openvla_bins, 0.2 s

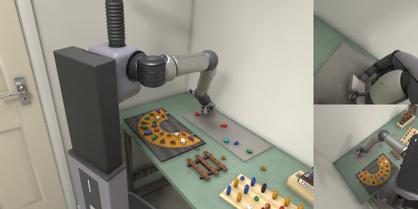R 295 41 1456, -12 73 67, 91 -20 38, 13, tips 13 21 105, 13 57 106, 5 37 62, -8 34 55. Base. Camera 1527, 1 -87 -49

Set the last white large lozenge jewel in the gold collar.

128 129 128 128 128 128 23 127 131 128 128 127 128 128 128 128 128 128 128 128 128 128
